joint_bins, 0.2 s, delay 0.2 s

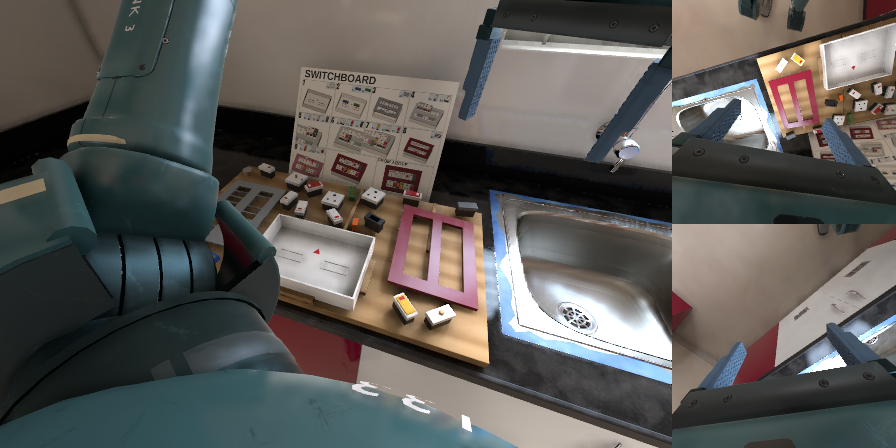R joints 116 2 85 76 65 100 99, 390 -546 301, 0 0 -100, 0 100 0, 110. L joints 138 31 -106 95 -49 98 -120, 398 126 358, 0 0 -100, 0 100 0, 110. Torso joints 386. Base. Head 47 43. Camera 85 61 469, 49 54 -69, 74 -68 0

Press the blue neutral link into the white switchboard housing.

128 130 128 126 128 128 128 255 130 154 115 151 97 109 124 255 128 128 128 128 128 128
